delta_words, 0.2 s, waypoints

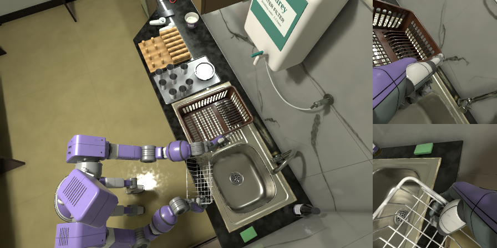R 69 1366 60, 42 63 65, 43 50 -75, 0, tips 17 50 119, 22 63 124, 4 55 126, -12 61 122. L 231 1263 332, 87 36 -35, -23 -32 -92, 0, tips 68 -93 79, 22 -39 60, 5 -38 52, -12 -36 48. Base. Camera 2293, -2 94 35, 100 2 0

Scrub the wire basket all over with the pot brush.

R left 12 down 7 near 1 tipaway 1 cw 4 tipleft 9t503513493i498483493m501490495r501496499 L right 0 tipaway 0t496498500i500497497m500495501r499498499 B500500500
